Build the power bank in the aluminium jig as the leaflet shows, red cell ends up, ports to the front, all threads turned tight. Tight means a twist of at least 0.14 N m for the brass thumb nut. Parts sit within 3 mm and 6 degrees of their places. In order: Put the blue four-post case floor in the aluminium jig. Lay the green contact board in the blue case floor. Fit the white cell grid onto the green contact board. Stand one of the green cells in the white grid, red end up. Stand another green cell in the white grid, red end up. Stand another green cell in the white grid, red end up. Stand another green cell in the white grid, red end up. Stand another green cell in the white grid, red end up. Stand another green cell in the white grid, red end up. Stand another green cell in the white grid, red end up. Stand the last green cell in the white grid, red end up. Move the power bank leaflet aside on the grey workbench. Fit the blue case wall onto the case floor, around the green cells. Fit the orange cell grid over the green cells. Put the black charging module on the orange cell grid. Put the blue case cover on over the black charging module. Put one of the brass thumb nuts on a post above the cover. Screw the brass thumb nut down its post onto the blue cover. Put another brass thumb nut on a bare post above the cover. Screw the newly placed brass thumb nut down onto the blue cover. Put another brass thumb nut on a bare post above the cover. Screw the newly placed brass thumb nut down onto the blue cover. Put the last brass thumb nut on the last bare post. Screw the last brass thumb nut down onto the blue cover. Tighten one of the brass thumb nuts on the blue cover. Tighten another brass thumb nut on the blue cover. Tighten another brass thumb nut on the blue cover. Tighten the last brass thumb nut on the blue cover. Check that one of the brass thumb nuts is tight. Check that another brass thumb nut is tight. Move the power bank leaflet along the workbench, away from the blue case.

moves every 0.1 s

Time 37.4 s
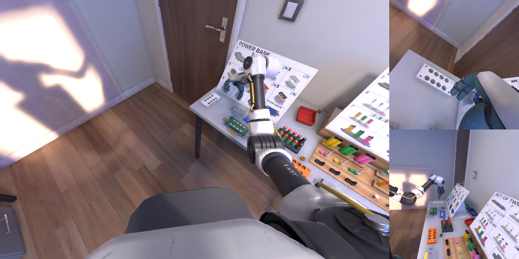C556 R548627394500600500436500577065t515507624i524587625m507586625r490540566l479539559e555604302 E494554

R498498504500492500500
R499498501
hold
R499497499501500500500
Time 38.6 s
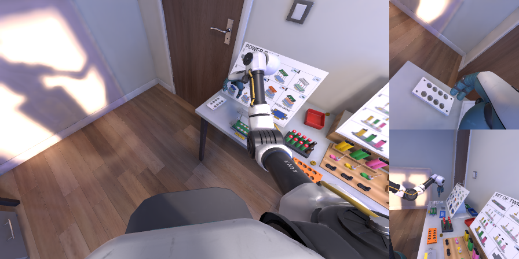C556 R546626396500600500431500572065t515507624i524587625m507586625r490540566l479539559e553601306 E494554

B533539499
B526531499
B516519499
hold
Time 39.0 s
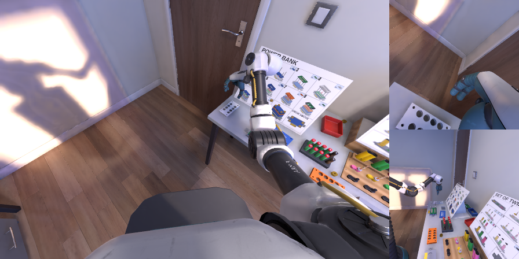C556 R549626394501600500431501572065t515507624i524587625m507587625r490540566l479539559e558602303 E494554

hold
hold
hold
hold
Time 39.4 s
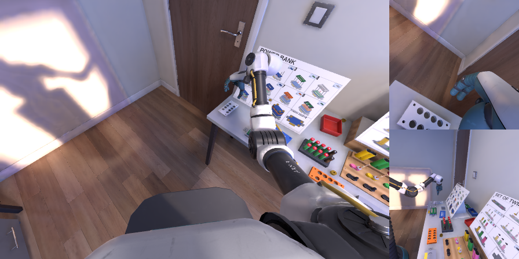C556 R548626395500600500431500572065t515507624i524587625m507587625r490540566l479539559e555602305 E494554

hold
hold
hold
hold
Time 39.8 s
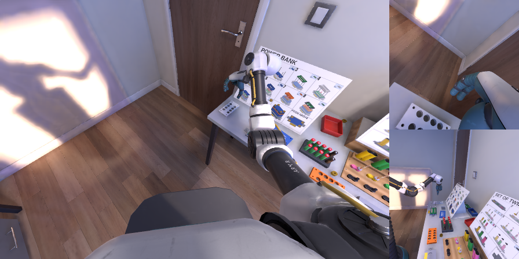C556 R548626395500600500431500572065t515507624i524587625m507587625r490540566l479539559e555601304 E494554

hold
E499500
E486496
E459489
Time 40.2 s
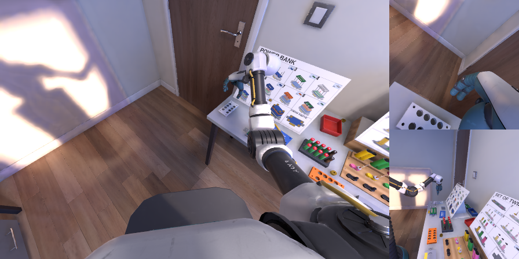C556 R546627396500600500430500572065t515507624i524587625m507587625r490540566l479539559e554601305 E493554

E429481
E411477
E414478
E439484
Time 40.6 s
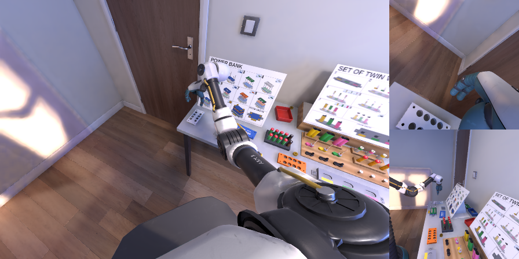C551 R492628401500600500411500546065t515507624i524587625m507587625r490540566l479539559e529603318 E475549

hold
hold
hold
hold
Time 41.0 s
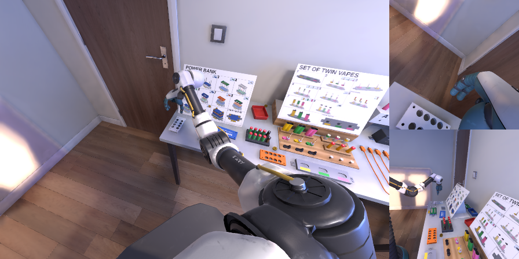C549 R473629399500600500407500536065t515507624i524587625m507587625r490540566l479539559e519604320 E468547

hold
hold
R500510499
R500522500
R500535500
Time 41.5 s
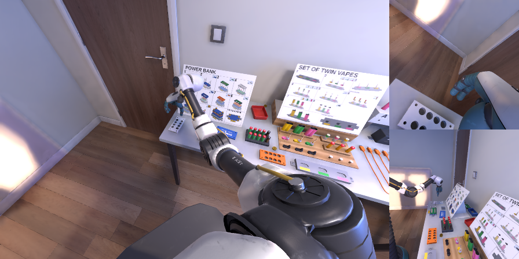C549 R473635399500600500406500535065t515507624i524587625m507587625r490540566l479539559e519605320 E468547

R500539500
R500536499
R500526498
R500513498
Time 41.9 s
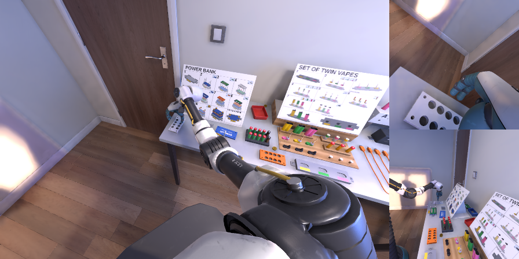C549 R473648399500600500406500535065t515507624i524587625m507587625r490540566l479539559e519607317 E468547

hold
hold
hold
hold
R499506498
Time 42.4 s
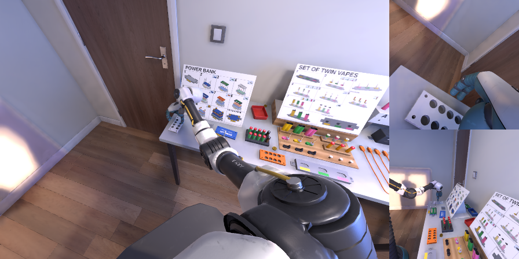C549 R473649399500600500406500535065t515507624i524587625m507587625r490540566l479539559e519607317 E468547

R499515497
R499517497
R500513498
R500506499
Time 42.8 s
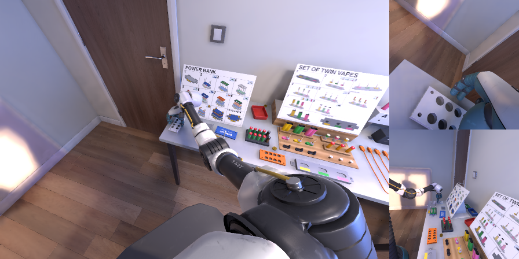C549 R473656399500600500406500535065t515507624i524587625m507587625r490540566l479539559e519608316 E468547

hold
hold
R500498498t500505500i500495500m500495500
hold
Rt500505500i500495500m500495500
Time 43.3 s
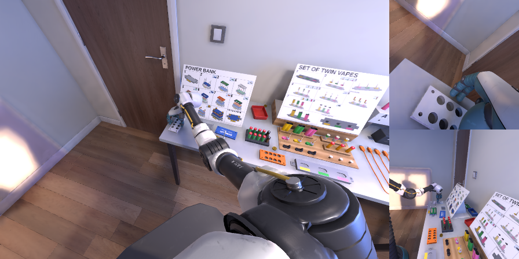C549 R473656399500600500406500535058t515510624i524583625m506583625r490540566l479539559e519608316 E468547

Rt500504500i500495500m500495500
Rt500504500i500495500m500495500
Rt500504500i500495500m500495500
Rt501500500i500499500m500499500
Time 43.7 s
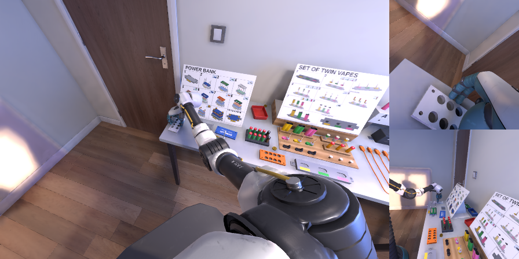C549 R473656399500600500406500535050t515514624i524578625m506578626r490540566l479539559e519608316 E468547

Rt500507500i500497500m500497499r500500499l500500499
Rr500501498l500500498
Rt500508499i500496499m500496499r500500497
Rt501508499i500495500m500495500r500500497l500500498
Rt501507499r500500497l501501498
